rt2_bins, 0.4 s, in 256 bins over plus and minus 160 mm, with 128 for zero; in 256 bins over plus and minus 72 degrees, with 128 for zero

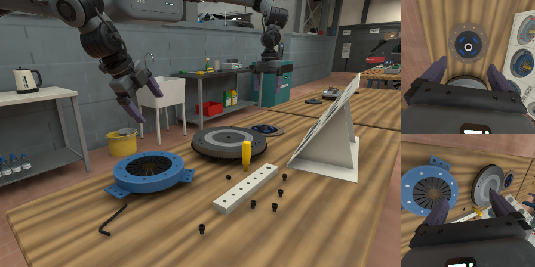R 403 -253 1073, -7 54 -84, -29 79 54, 94. L 416 326 1053, 0 0 -100, 100 -1 0, 94. Base. Camera 999 -581 1218, -71 62 -33, 67 75 -2

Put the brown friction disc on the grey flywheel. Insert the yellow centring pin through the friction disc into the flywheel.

0 160 208 121 131 119 160 0 128 128 128 128 128 128 0 128 128 128
